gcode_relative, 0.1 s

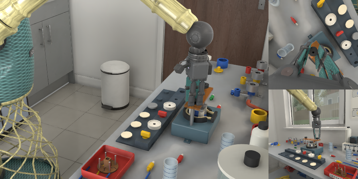R 871 -368 163, 0 -1 -100, -17 99 -1, 24. Camera 679 -1482 747, -1 90 -45, 100 2 1

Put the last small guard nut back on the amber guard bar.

G91 G1 X0.0 Y0.0 Z0.0 A0.0 B0.0 C6.5 S36.4
